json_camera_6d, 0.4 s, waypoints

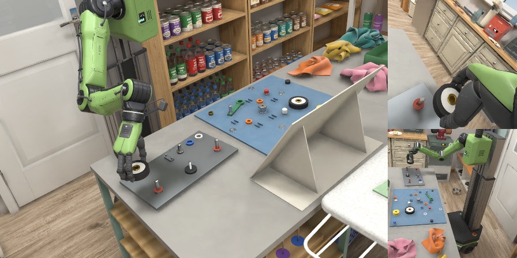R -167 114 1076, 11 83 55, -38 54 -75, 67, tips 14 6 124, 24 88 126, 6 88 125, -10 43 55. Base. Camera 760, -12 -83 -54
{"arm": {"position": [-0.167, 0.114, 1.076], "rotation": [0.918, 0.123, -0.376, -0.380, 0.544, -0.748], "gripper": 0.067, "thumb": [0.014, 0.006, 0.124], "index": [0.024, 0.088, 0.126], "middle": [0.006, 0.088, 0.125], "ring": [-0.010, 0.043, 0.055]}, "base": [0.000, 0.000, 0.000]}

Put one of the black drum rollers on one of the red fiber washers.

{"arm": {"position": [-0.121, 0.118, 1.070], "rotation": [0.978, -0.005, -0.209, -0.171, 0.554, -0.814], "gripper": 0.052, "thumb": [0.015, 0.030, 0.122], "index": [0.023, 0.076, 0.126], "middle": [0.006, 0.076, 0.124], "ring": [-0.010, 0.043, 0.055]}, "base": [0.000, 0.000, 0.000]}
